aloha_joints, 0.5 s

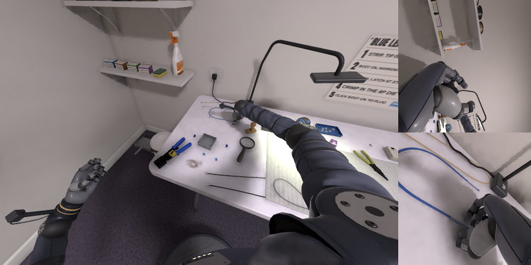R joints 60 46 -68 56 42 -55 58, 677 -480 737, 0 0 -100, 79 -61 0, 5, tips 18 32 106, 18 62 108, 6 43 75, -10 40 66, -21 39 60. L joints -8 23 6 101 144 -56 8, 447 211 942, -7 -82 57, -100 9 0, 16, tips 15 -25 125, 16 -69 126, 6 -43 74, -10 -40 66, -22 -39 59. Torso joints 615. Base. Head -20 46. Camera 126 -28 1328, 66 -24 -72, -34 -94 0
[-0.145, 0.407, 0.103, 1.763, 2.518, -0.976, 0.145, 0.17, 0.015, -0.025, 0.125, 0.016, -0.069, 0.126, 0.006, -0.043, 0.074, -0.010, -0.040, 0.066, -0.022, -0.039, 0.059, 1.045, 0.802, -1.185, 0.977, 0.725, -0.960, 1.018, 0.05, 0.018, 0.032, 0.106, 0.018, 0.062, 0.108, 0.006, 0.043, 0.075, -0.010, 0.040, 0.066, -0.021, 0.039, 0.060, 0.615, 0.000, 0.000, 0.000, -0.351, 0.799]

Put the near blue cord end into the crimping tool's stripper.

[-0.144, 0.406, 0.103, 1.763, 2.518, -0.976, 0.146, 0.17, 0.015, -0.025, 0.125, 0.016, -0.069, 0.126, 0.006, -0.043, 0.075, -0.010, -0.040, 0.066, -0.022, -0.039, 0.059, 1.043, 0.801, -1.185, 0.977, 0.723, -0.958, 1.020, 0.00, 0.018, 0.037, 0.106, 0.019, 0.057, 0.108, 0.006, 0.043, 0.075, -0.010, 0.040, 0.066, -0.021, 0.039, 0.060, 0.615, 0.000, 0.000, 0.000, -0.349, 0.798]
